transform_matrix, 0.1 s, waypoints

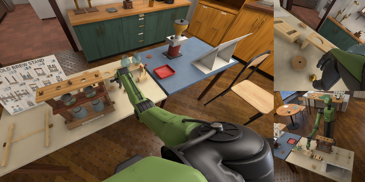R 698 -147 43, 0 0 -100, 100 2 0, 38, tips 15 20 124, 23 74 125, 6 73 125, -10 40 66. Base. Head -25 52. Camera 118 -32 685, 56 -26 -79, -42 -91 0
matrix: -0.018 1.000 -0.004 0.698 1.000 0.018 0.001 -0.147 0.001 -0.004 -1.000 0.043; gripper: 0.038; thumb: 0.015 0.020 0.124; index: 0.023 0.074 0.125; middle: 0.006 0.073 0.125; ring: -0.010 0.040 0.066
base: 0.000 0.000 0.000
head: -0.437 0.909

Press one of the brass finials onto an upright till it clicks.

matrix: -0.009 1.000 -0.002 0.698 1.000 0.009 -0.002 -0.147 -0.002 -0.002 -1.000 0.041; index: 0.023 0.073 0.125
